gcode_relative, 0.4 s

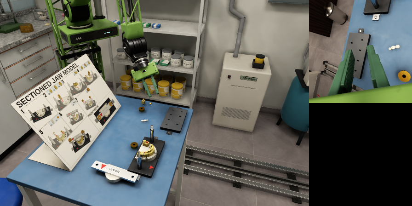R 934 -16 988, 71 -7 -70, -43 -83 -35, 25. Base. Camera 1589 -490 1513, -67 48 -57, 59 81 -1

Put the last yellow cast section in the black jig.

G91 G1 X-67.0 Y13.2 Z-34.8 A-8.2 B5.5 C-13.0 S28.0
